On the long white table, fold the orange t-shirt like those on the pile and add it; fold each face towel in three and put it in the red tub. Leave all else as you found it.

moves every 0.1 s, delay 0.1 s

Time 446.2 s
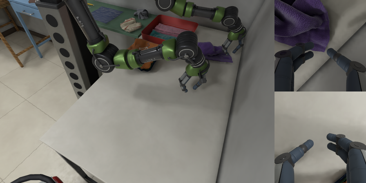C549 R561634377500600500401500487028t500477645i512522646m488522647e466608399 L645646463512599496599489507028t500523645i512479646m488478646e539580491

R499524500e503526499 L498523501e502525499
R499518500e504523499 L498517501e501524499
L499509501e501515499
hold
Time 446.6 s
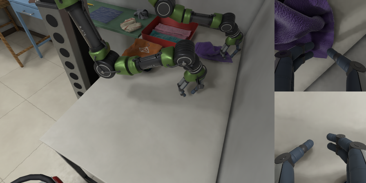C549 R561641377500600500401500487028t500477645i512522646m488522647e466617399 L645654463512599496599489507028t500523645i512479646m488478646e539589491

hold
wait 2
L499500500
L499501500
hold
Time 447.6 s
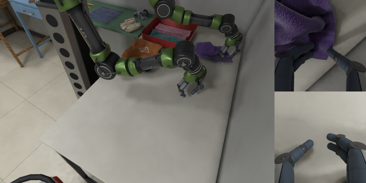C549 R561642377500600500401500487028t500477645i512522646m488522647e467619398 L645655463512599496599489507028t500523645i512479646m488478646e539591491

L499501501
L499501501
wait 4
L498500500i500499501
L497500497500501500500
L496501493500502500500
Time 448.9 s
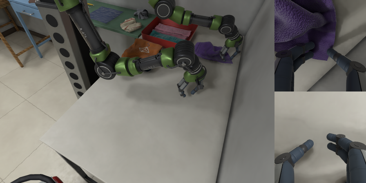C549 R561642377500600500401500487028t500477645i512522646m488522647e467619398 L644655461511599496599489505027t500523645i512479647m488479646e539590490

L487501477500506500500i500497501
L487501477500507500500
L486501476500507500500
L486501476500507501500
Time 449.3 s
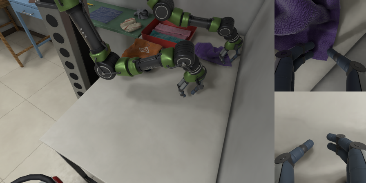C549 R561642377500600500401500487028t500477645i512522646m488522647e467619398 L641655454511599496599489498028t500523645i512479647m488478647e536592487

L485501477500507501500i500497500
L484501477501507500500
L483501478501507500500i500497500
L482501479500506500500i500497501
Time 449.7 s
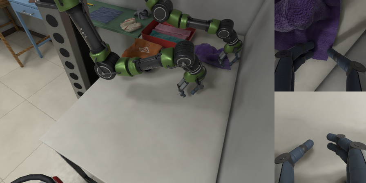C549 R561642377500600500401500487028t500477645i512522646m488522647e467619398 L637656446510599496599490490028t500523645i512478646m488479647e534593485

L482501479500506500500m500498500
L482501481500506500500
L483501482500506500500
L484502484500506500500
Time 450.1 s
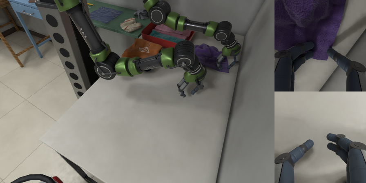C549 R561642377500600500401500487028t500477645i512522646m488522647e467619398 L631656439510599496598489483028t500523645i512477646m488478647e531595483

L486502487
L489502491500503500500
L492501494i500498501
hold
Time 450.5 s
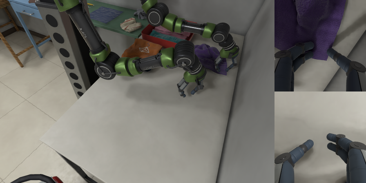C549 R561642377500600500401500487028t500477645i512522646m488522647e467619398 L627656435510599495597490478028t500523645i512478646m488478646e528597482

hold
hold
hold
L497501499500501500500
L494501497500502500500
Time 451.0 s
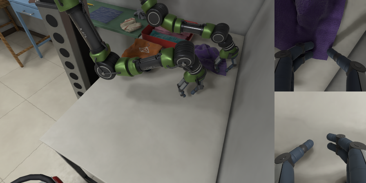C549 R561642377500600500401500487028t500477645i512522646m488522647e467619398 L626656434510599495597490477028t500523645i512478646m488478646e528598482

L490501493500503500500
L487502490500504500500
L484502487500505500500
L481502484501506500500
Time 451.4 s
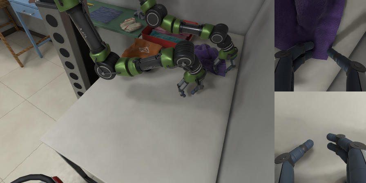C549 R561642377500600500401500487028t500477645i512522646m488522647e467619398 L624656432510599495596490474028t500523645i512478646m488478646e527598481

L478502482501506500500
L476502480501507500500
L475502480500507500500
L474502480500507500500m500498501
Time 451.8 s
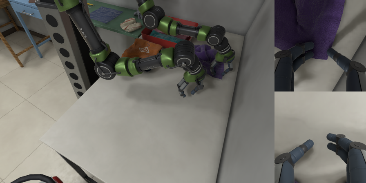C549 R561642377500600500401500487028t500477645i512522646m488522647e467619398 L618656426509599496594490467028t500523645i512478646m488478646e523601480

L474502481500507500500
L474502481500507500500
L474502481500507500500
L474502481500506500500
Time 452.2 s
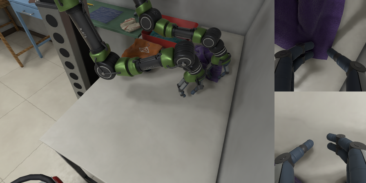C549 R561642377500600500401500487028t500477645i512522646m488522647e467619398 L610656419509599495591490460028t500523645i512478646m488478646e519603479

L473502481501506500500
L473502482501506500500
L473502482501506500500
L474503483500506500500
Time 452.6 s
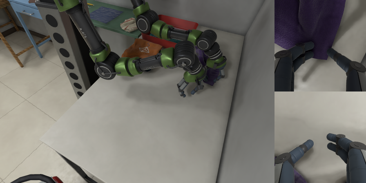C549 R561642377500600500401500487028t500477645i512522646m488522647e467619398 L602656413509600496588490453028t500523645i512478647m488478646e515605478

L476502484500506500500
L478502487500505500500
L481502489500504500500
L484502491
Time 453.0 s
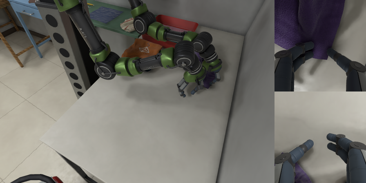C549 R561642377500600500401500487028t500477645i512522646m488522647e467619398 L595656408509600496585490448028t500523645i512478647m488479646e511607477

L488502494500502500500
Li500498501m500497501
hold
hold
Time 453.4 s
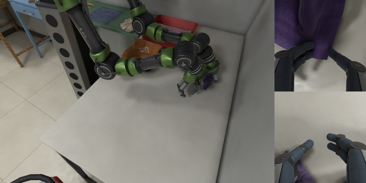C549 R561642377500600500401500487028t500477645i512522646m488522647e467619398 L592656406509600496584490446028t500523645i512478647m488479646e509608477

hold
L498499501500499500500
R500499501 L498495501500498501500i500497501
L499490502500497501500
R501498502 L499485503500496501500i500498501m500497501
R501498503500499500500 L500482505500495501500i500501500m500500501
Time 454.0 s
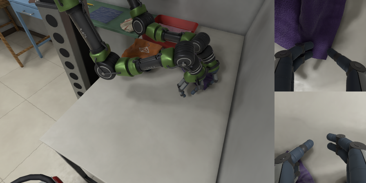C549 R561642377500600500401500487028t500477645i512522646m488522647e467619398 L592655406508600496584491447030t500523645i512477647m488477647e509608476

R503498505500498500500 L499480507500493502500i500502499m500502499
R505498507500497500500 L498481511500490502500
R508498509500496500500 L497481517500487503500
R513498512500494500500 L494483525500484502500
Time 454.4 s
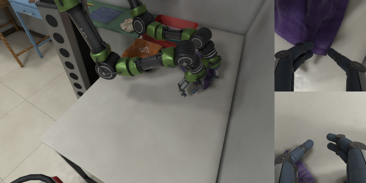C549 R562641378500600500401500485028t500477645i512522646m488522647e468618398 L591649408507600496588493453029t500523645i512478647m488478647e509607476

R517498516501492500500 L492484531500482502500
R521498519501490499500 L488486537500480502500
R524498520501489499500 L486487541500479502500
R525499521501489499500 L484490542500478502500
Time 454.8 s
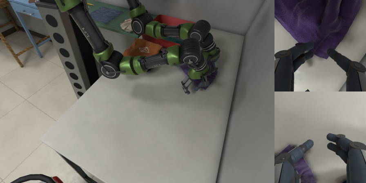C549 R567641383500600500403500477028t500477645i512522646m488522647e472617399 L589644417505600497596495471028t500523645i512478647m488478646e507610479

R526499521501489499500 L483493541500478502500
R525499521501490499500 L482496539500479501500
R524500521500490499500 L481498537500480501500
R524501521500490499500 L478500536501480500500
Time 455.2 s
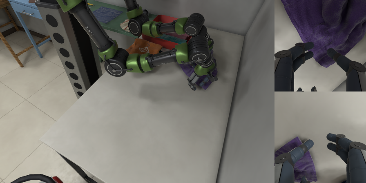C549 R576641389500600502406501466028t500477645i512522646m488522647e479614399 L584641430504600497600496495028t500523645i512478647m488478646e502614485

R523502521500491499500 L477501535501480500500
R523502521500491498500 L476503533501481500500
R523503519500492498500 L476504531501482500500
R521503518500492498500 L477505528501484500500
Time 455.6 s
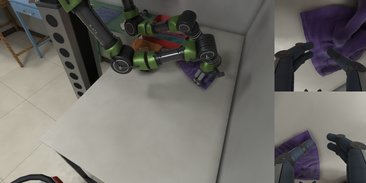C549 R584642396501600502410502456028t500477645i512522646m488522647e485611400 L577641441504600498598496518028t500523645i512478647m488478646e496618491

R518503516501493498500 L479505525502486500500
R514502513500494499500 L482505521502489500500
R511502510500496499500 L485504516501491500500
R507501507 L490503510
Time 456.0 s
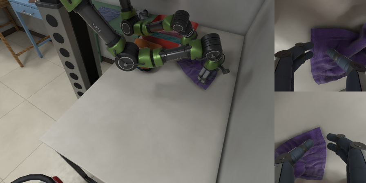C549 R590643401503600502414503448028t500477645i512522646m488522647e490608401 L570643450505600500594495534028t500523645i512478647m488478646e490620496

hold
L498500502
hold
hold
hold
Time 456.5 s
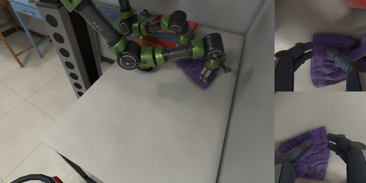C549 R592643403503600502415503447028t500477645i512522646m488522647e492607402 L568644452504600501592496538028t500523645i512478647m488478646e488621497

hold
L499500501
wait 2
R499499501500497500500 L498501500500501499500
R498500501501494499500 L497503499501502499500
R497501501501491499500 L496507498501504499500
R496503501501490499500 L495509497501505500500
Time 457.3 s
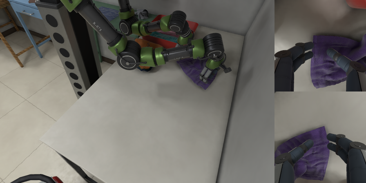C549 R592643403503600502417504445028t500477645i512522646m488522647e492606402 L568645452505600501593495537028t500523645i512478647m488478646e488621498

R496506502501489499500 L495511498500505500500
R496508503501489499500 L496512498500504500500
R497511502500490499500 L497513499
R497512502500492499500 L498514500
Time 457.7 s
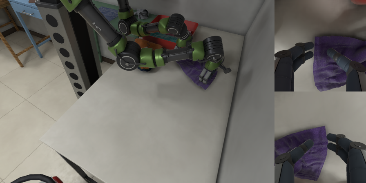C549 R591645403504600504424505435028t500477645i512522646m488522647e491607401 L567648451505600502594495532028t500523645i512478647m488478646e486622499

R498516501500494500500 L498514500
R498519501500496500500 L499513500
R498520500 L499512500
R498518500 L499509500
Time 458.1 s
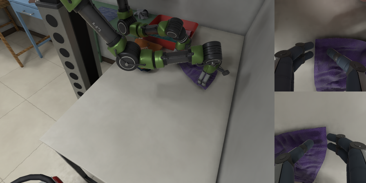C549 R591650404504600504429506430028t500477645i512522646m488522647e491607401 L566653451505600502595495532028t500523645i512478647m488478646e485622500

R498512500 L499506500
hold
hold
hold
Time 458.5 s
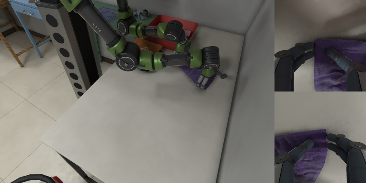C549 R590655404504600504430506429028t500477645i512522646m488522647e490607401 L566655451505600502595495532028t500523645i512478647m488478646e484622500

hold
hold
hold
R500499501
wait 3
R499499501
R499500501 L499500501
R499501501 L499501501
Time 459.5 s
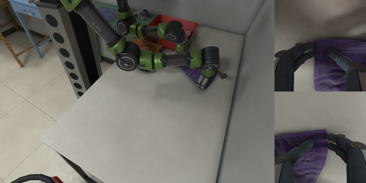C549 R591655404504600504430506429028t500477645i512522646m488522647e490607401 L566655451505600502595495532028t500523645i512478647m488478646e484622500

R499502501
R499502501
R499502500 L500500500
R499502500 L500501500
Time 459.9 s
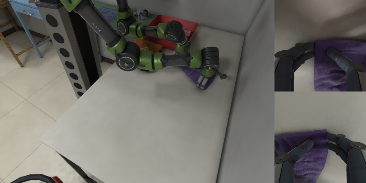C549 R591656404504600504430506429028t500477645i512522646m488522646e490607401 L566656451505600502595495532028t500523645i512478647m488478646e484622500

R499502500
R499502500 L499501500
hold
Rt500499500 L499501500
R499502501
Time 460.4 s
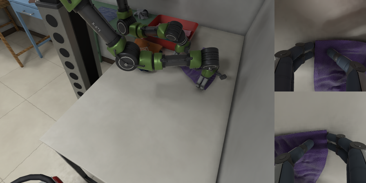C549 R591656404504600504430506429028t500477645i512522646m488522646e490607401 L566656451505600502595495532028t500523645i512478647m488478646e484622500

hold
L500501501
Ri500501501m500501501
hold
Rt500499501
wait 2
R500502501t500505500i500495500m500495500 Lt500495500i500505500m500504500
R501502502 L501501501
R502502503t500506500i500494500 L503500502m500504500
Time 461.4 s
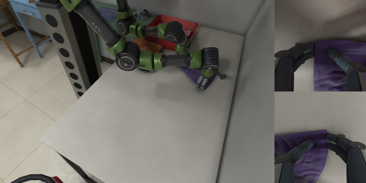C549 R591656404504600504430506429028t500477646i512522647m488522647e490607401 L566656451505600502595495532027t500523645i512478646m488479646e484622500

R502502504t500506500i500495500m500495500 L504500502t500495500i500505500m500505500
R502502504500499500500t500505500i500495500m500495500 L504501502t500496500i500505500
R502501504t500505500i500495500m500495500 L504501502t500496500m500505500
R502501504t500505500i500495500m500495500 L504501502t500496500i500505500m500505500
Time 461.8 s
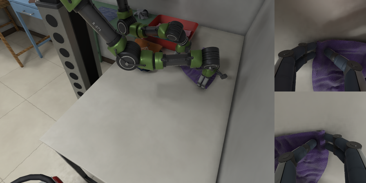C549 R592656405504600504430506429015t500484645i512515647m488516647e491607401 L568656452505600502595495532015t500516645i512484646m488484646e485622500

R502501504t500505500i500495500m500495500 L504501502t500497501i500505500m500505500
R502502503t500505500i500495500m500495500 L504501502t500497501i500505500m500505500
Rt500505500i500495500m500495500 L502501501t500497501i500505500m500505500
Rt500504500i500494500m500495500 Lt500497501i500505500m500505500
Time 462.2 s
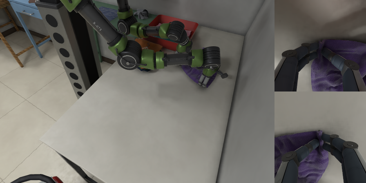C549 R593656406504600504430506428004t500489645i512510647m488511647e492606401 L569656452505600502595494532005t500510645i512489647m488488647e485622500

Rt500502500i500494499m500494499 Lt500496501i500506500m500506500
Rt500499500i500493499m500494499 Lt500498500i500507499m500507499
Ri500492499m500493500 Lt500500499i500508499m500508499
Ri500492499 Lt500500499i500509498m500504498
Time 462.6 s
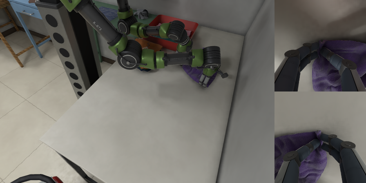C549 R593656407505600504430506428000t500490646i512508648m488508647e493606401 L569656452505600502595494532002t500509646i512491648m488490648e486622500

R499502501t500502499i500496498m500497498 Lt500493498i500506497m500506497
R499502501t500508498i500494497m500495497 Lt500488496i500508496m500508496
Rt500513495i500491495m500492495 L500501501t500485494i500510494m500511495
Rt500514494i500489494m500490495
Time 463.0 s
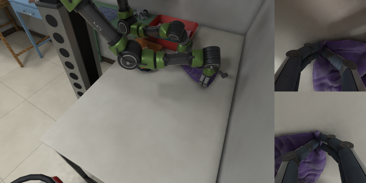C549 R593656407504600504430506428000t500489646i512506648m488506647e493606401 L569656452505600502595494532000t500509646i512493648m488491648e486622500

Li500511495
Ri500489495
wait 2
R498500500 L499500500
R498495500e501492500 L499495500e501493499
R498487500e501484500 L499487500e501485499
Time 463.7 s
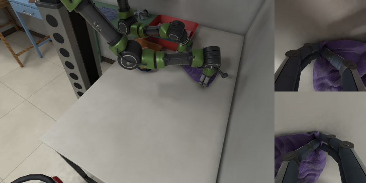C549 R593656407504600504430506428000t500490645i512506647m488505647e492606401 L569656452505600502595494532000t500509646i512492648m488491648e486622500

R499477500e501476500 L499477500e501476499
R499469500e502472500 L499469500e502472498
R499465500e502471500 L498465500e502471498
R499467500e502471500 L499467500e502471498
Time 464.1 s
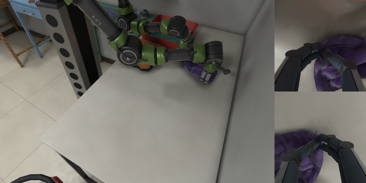C549 R593649407504600504430506428000t500490645i512505647m488505647e492600401 L569649452505600502595495532000t500509646i512492648m488491648e486616500

R499470500e502471500 L499470500e502472498
R499472501e502471500 L499472500e502472499
R499472501e502471500 L499472500e501472499
R499472501e501471500 L499472500e501472499
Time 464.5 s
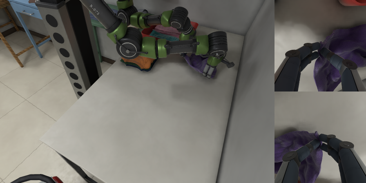C549 R593639407504600504430506428000t500490645i512505647m488505647e492591401 L569639452505600502595495532000t500509646i512492648m488491648e486607500

R499471500e502471500 L499472500e501472499
R499472500e501471500 L499472500e501472499
R499472500e502471499 L499473500e501472499
R499476500e501471500 L499476500e501472500
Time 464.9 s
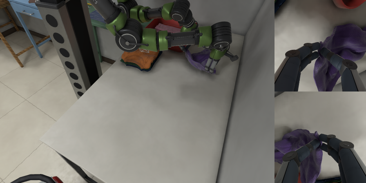C549 R593630407504600504430506428000t500490645i512505647m488505647e492582401 L569630452505600502595495532000t500509646i512492648m488491648e486598500

R499483500e501475500 L499483501e500476500
hold
L499496501
hold
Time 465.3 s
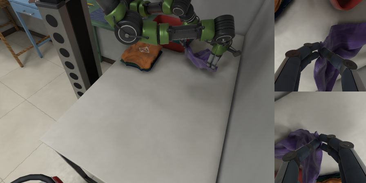C549 R593625407504600504430506428000t500490645i512505647m488505647e492574401 L569625452505600502595495532000t500509646i512492648m488491648e485590500

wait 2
L499499500
B500501497
B500503484
B500505466
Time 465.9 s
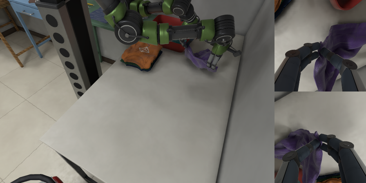C549 R593625406504600504430506429000t500490645i512505647m488505647e492574401 L569625452505600502595495531000t500509646i512492648m488491648e485590500

B501507454
B501508454
B500506466
hold
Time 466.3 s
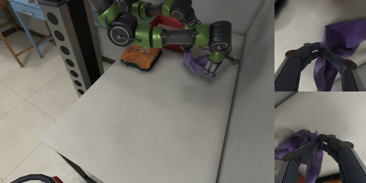C549 R586625391505600504423506437000t500490645i512505647m488505647e486574398 L568625440505600501598495521000t500509646i512492648m488491648e490590497

hold
hold
hold
hold
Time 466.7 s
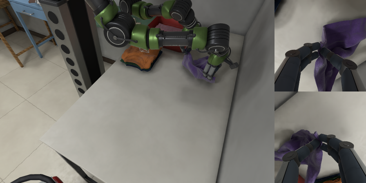C549 R584625388505600503421506439000t500490645i512505647m488505647e484574397 L567625437505600501598495518000t500509646i512492648m488491648e491590496

hold
hold
hold
R498494500500501500500 L499494500
R497490498499502499500 L499490500499501500500
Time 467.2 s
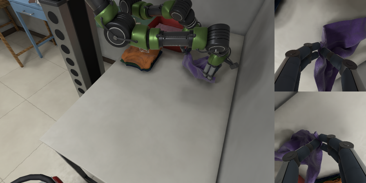C549 R585625388505600503421506439000t500490645i512505647m488505647e484574397 L567625437505600501598495518000t500509646i512492648m488491648e491590496

R496484497499503499500 L499484499499502499500
R495480496498504499500 L499480499499503499500
R495475494498505499500 L500476498499503499500
R494472493497506499500 L500472496498504499500
